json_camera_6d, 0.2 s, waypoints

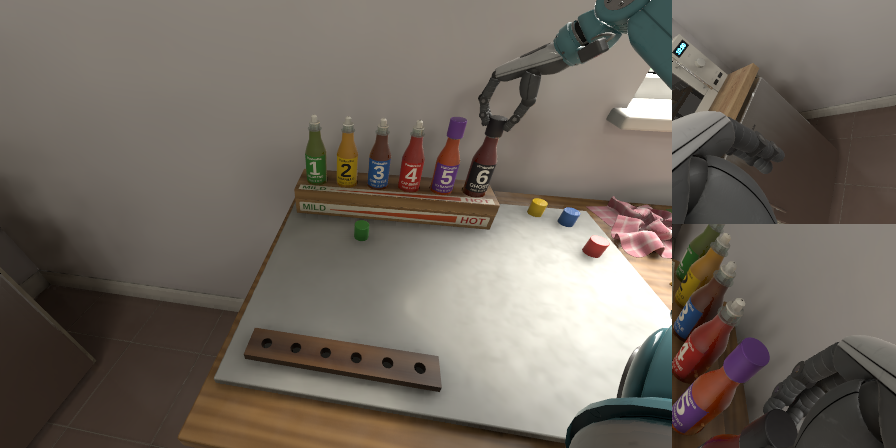R 313 -200 574, -4 75 66, -65 -52 56, 23, tips 15 27 124, 25 65 126, 6 66 125. L -486 153 7, 0 78 63, 58 51 -63, 96, tips 15 12 123, 21 -106 124, 4 -106 125. Base. Head -36 39. Camera 446, 0 -78 -63
{"right": {"position": [0.313, -0.200, 0.574], "rotation": [-0.762, 0.406, -0.504, -0.647, -0.520, 0.558], "gripper": 0.023, "thumb": [0.015, 0.027, 0.124], "index": [0.025, 0.065, 0.126], "middle": [0.006, 0.066, 0.125]}, "left": {"position": [-0.486, 0.153, 0.007], "rotation": [0.814, -0.364, 0.452, 0.581, 0.511, -0.634], "gripper": 0.096, "thumb": [0.015, 0.012, 0.123], "index": [0.021, -0.106, 0.124], "middle": [0.004, -0.106, 0.125]}, "base": [0.000, 0.000, 0.000], "head": [-0.620, 0.676]}

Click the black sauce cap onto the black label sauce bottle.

{"right": {"position": [0.313, -0.196, 0.577], "rotation": [-0.762, 0.407, -0.504, -0.647, -0.520, 0.558], "gripper": 0.009, "thumb": [0.016, 0.035, 0.122], "index": [0.024, 0.061, 0.125], "middle": [0.006, 0.063, 0.124]}, "left": {"position": [-0.486, 0.153, 0.007], "rotation": [0.814, -0.365, 0.452, 0.581, 0.511, -0.634], "gripper": 0.096, "thumb": [0.015, 0.012, 0.123], "index": [0.021, -0.106, 0.124], "middle": [0.004, -0.106, 0.125]}, "base": [0.000, 0.000, 0.000], "head": [-0.620, 0.676]}
